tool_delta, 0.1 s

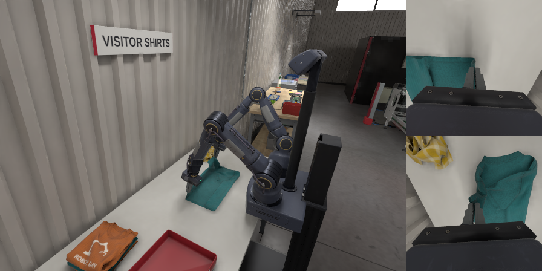R 119 741 1392, -16 98 10, 84 19 -51, 4. L -56 818 1084, -17 98 9, -86 -20 46, 3. Base. Camera 889, 2 39 92, 100 -4 0

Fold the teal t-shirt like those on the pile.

R501519501508503509499 L500490500491500500499 B500500500
